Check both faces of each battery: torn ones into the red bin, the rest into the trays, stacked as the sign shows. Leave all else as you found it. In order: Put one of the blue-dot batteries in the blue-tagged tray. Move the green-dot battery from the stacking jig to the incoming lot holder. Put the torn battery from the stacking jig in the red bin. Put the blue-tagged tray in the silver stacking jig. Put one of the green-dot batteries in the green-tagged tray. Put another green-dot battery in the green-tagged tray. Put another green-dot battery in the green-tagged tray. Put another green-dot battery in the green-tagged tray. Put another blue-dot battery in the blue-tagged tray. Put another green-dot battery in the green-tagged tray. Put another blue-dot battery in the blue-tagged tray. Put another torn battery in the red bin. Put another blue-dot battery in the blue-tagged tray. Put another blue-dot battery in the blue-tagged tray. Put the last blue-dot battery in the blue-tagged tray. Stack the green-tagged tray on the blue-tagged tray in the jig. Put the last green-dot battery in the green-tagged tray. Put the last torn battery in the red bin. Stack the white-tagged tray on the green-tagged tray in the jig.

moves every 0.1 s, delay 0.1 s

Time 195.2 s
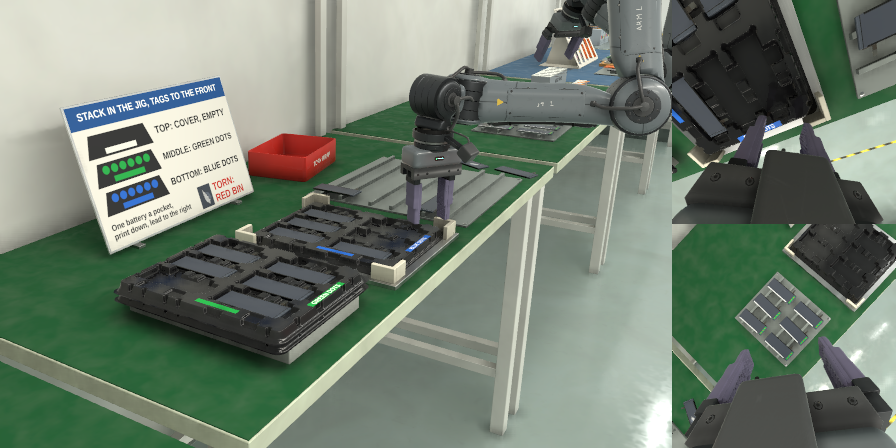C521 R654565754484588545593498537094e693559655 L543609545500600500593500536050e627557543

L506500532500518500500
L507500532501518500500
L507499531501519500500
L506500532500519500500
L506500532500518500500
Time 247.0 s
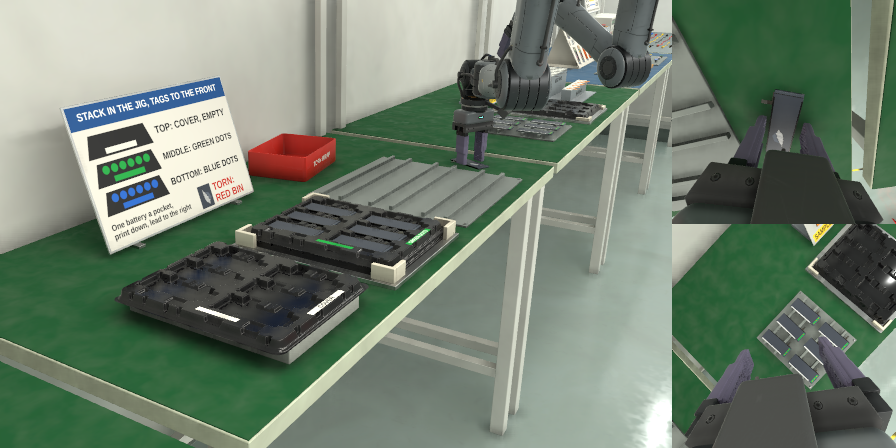C521 R631565767484588545593498537094e670559668 L586621679500600500583500556050e591556589

hold
L500500500500499500460
L500501500500499500460
L500501500500500500460
hold
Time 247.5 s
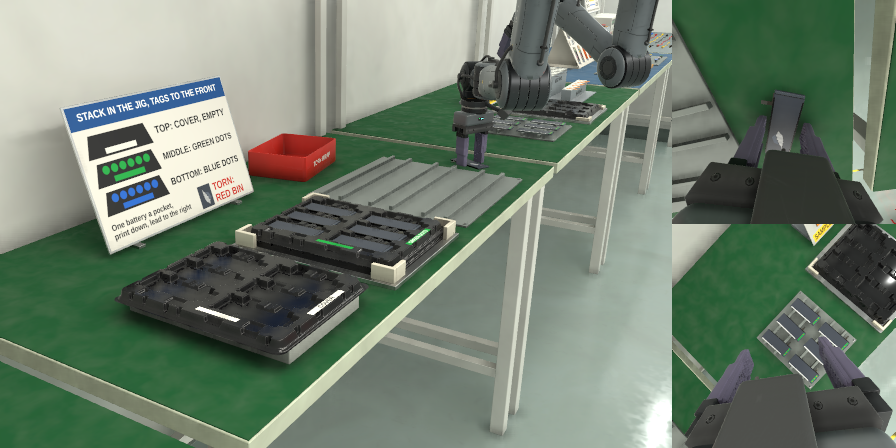C521 R631566767484588545593498537094e670559668 L586622679500600500582500557050e591556589

L499499500500500500462
hold
L500500500
hold
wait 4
L499491499
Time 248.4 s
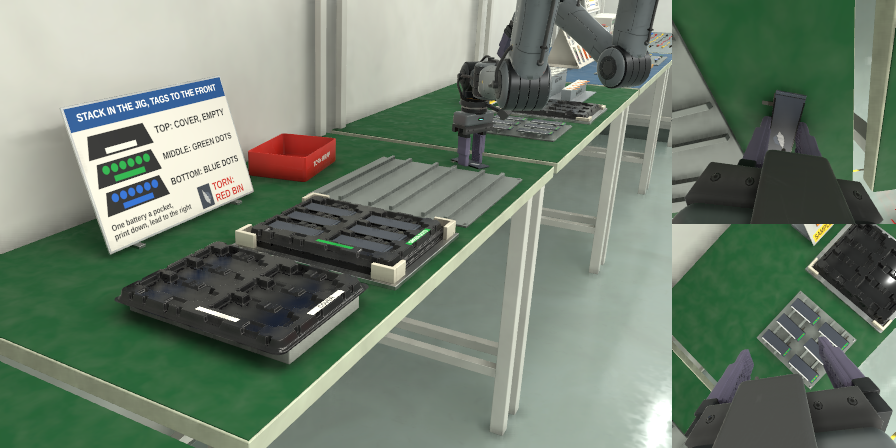C521 R631566767484588545593498537094e670559668 L586622679500600500582500557037e591556589

L497482497
L488477488497497502500
L477476478495494504500
L467481469493492505500
L463487464492491506500
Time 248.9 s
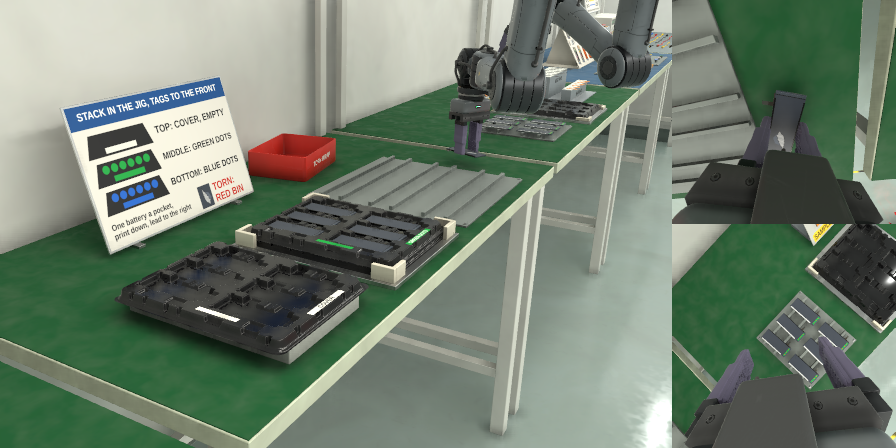C521 R631565768484588545593499537094e670559668 L579611672496600495579506562037e583557583

L461490463492490507500
L460491462492490508500
L460492461492490508500
L461493462493490508500
L461493462493490508500
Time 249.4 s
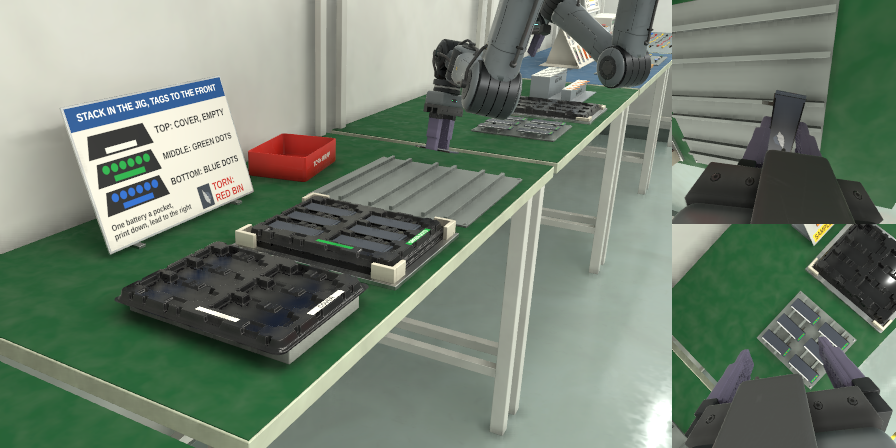C521 R631565767484588544593499537094e670559668 L559606653486597481565524572037e571556574

L461492462493491509500
L461492462494491509500
L460492462494491509500
L460491462494491509500
L461491463494491510500e494494479
